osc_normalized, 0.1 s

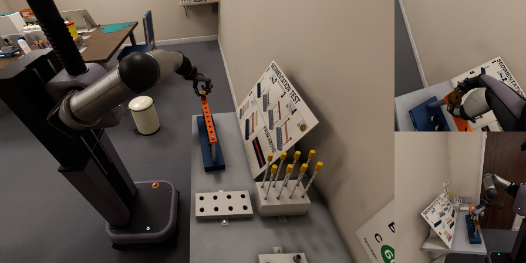R 457 139 973, 0 0 -100, 91 41 0, 26, tips 13 20 105, 20 59 106, 5 58 105, -8 34 55. Base. Camera 470 -620 1437, -6 74 -67, 100 -1 -9

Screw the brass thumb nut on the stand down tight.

[0.002, -0.001, 0.001, 0.001, -0.002, -0.293, 0.79, 0.000, 0.009, -0.002, -0.002, -0.007, -0.002, 0.000, -0.007, -0.002, 0.000, 0.000, -0.006, 0.000, 0.000, 0.000]
